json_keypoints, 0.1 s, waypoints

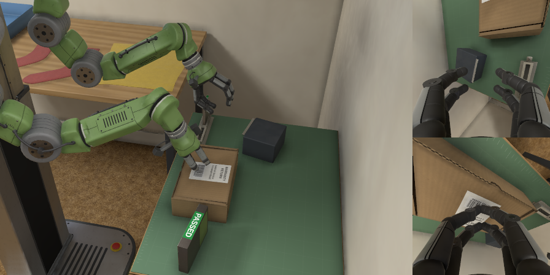R 526 6 101, 36 24 -90, -55 84 0, 0, tips 18 -5 146, 18 5 146, -18 6 146, -18 -4 146. L 545 221 168, 57 -9 -82, -82 0 -57, 50, tips 18 33 147, 18 -33 147, -18 -33 147, -18 33 146. Base. Camera 734 -949 978, -15 77 -63, 98 20 1
{"right": {"points": [483.4, -22.2, 209.3, 531.6, -2.3, 100.8, 520.7, 14.4, 100.8], "thumb": [18.5, -4.7, 146.1], "index": [18.4, 4.9, 146.1], "middle": [-18.4, 5.7, 145.9], "ring": [-18.4, -4.0, 145.7]}, "left": {"points": [476.5, 231.8, 266.6, 516.0, 221.3, 148.5, 573.3, 221.6, 188.2], "thumb": [18.3, 33.1, 146.7], "index": [18.4, -32.6, 146.6], "middle": [-18.4, -32.7, 146.5], "ring": [-18.4, 32.9, 146.4]}, "base": [0.0, 0.0, 0.000]}

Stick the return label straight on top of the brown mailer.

{"right": {"points": [483.9, -9.3, 208.1, 531.4, 11.1, 99.3, 520.3, 27.7, 99.4], "thumb": [18.0, 17.4, 132.6], "index": [18.4, -26.4, 125.5], "middle": [-18.4, -24.3, 126.5], "ring": [-18.4, 26.0, 125.5]}, "left": {"points": [475.3, 232.0, 265.6, 516.0, 221.9, 147.9, 572.9, 221.9, 188.2], "index": [18.4, -32.7, 146.6], "middle": [-18.4, -32.0, 146.4], "ring": [-18.4, 32.6, 146.4]}, "base": [-0.3, -0.1, 0.000]}
